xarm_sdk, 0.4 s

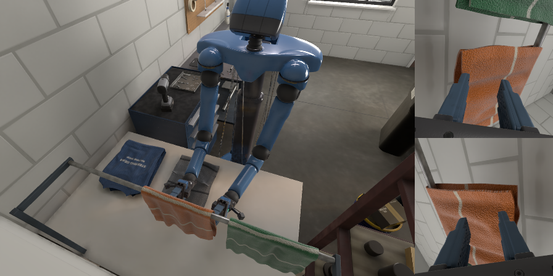R 755 -143 1076, 83 6 56, 56 0 -83, 40. L 759 49 1064, 80 -14 59, -59 0 81, 40. Base. Camera 1060 155 1902, -63 -26 -74, -36 93 -2
right.set_servo_cartesian([754.6, -143.0, 1075.7, -56.1, -1.7, -87.2])
right.set_gripper_position(361)
left.set_servo_cartesian([759.1, 49.4, 1064.3, 54.0, -4.9, 83.6])
left.set_gripper_position(362)
base.move(0.0, 0.0, 0.0)

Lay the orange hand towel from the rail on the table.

right.set_servo_cartesian([754.7, -142.9, 1062.0, -56.1, -1.7, -87.2])
left.set_servo_cartesian([758.6, 49.4, 1050.6, 53.9, -4.9, 83.6])
base.move(-0.1, -0.1, 0.0)
